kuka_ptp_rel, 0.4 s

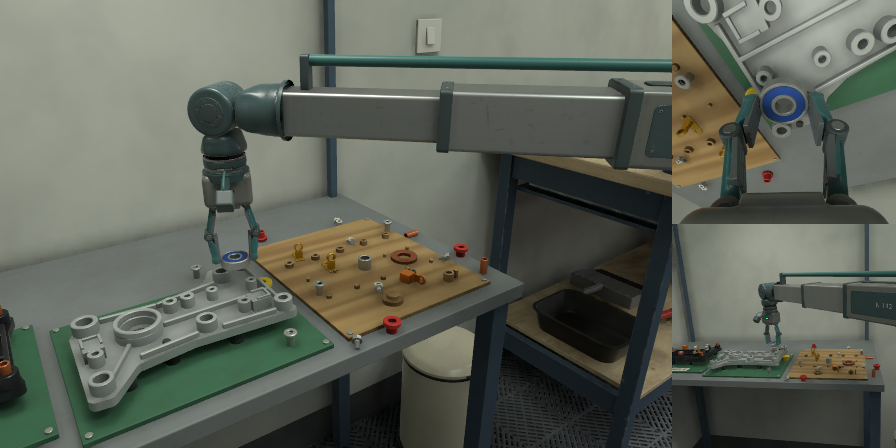R joints 45 90 189 189 -1 -91 66, 637 -598 98, -1 0 -100, 93 -37 -1, 46. Torso joints 657. Base. Camera 916 139 464, -50 -78 -38, -84 55 -1

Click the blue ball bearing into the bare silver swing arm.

PTP_REL {A1 -5.83, A2 -0.24, A3 30.1, A4 30.1, A5 0.31, A6 0.33, A7 4.28}
GRIP(36.2)
